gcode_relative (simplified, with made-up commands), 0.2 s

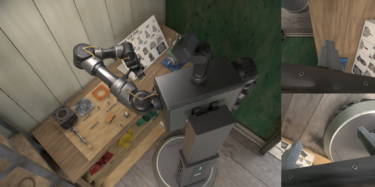R 106 -323 537, 0 0 -100, -97 26 0, 110. L 408 185 1092, 5 -19 -98, 97 25 0, 0. Base. Camera -460 337 2332, 52 -8 -85, -30 -95 -9

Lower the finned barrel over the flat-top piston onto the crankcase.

T2 G91 G1 X0.2 Y2.4 Z4.0 A0.0 B0.0 C0.0 S0.1
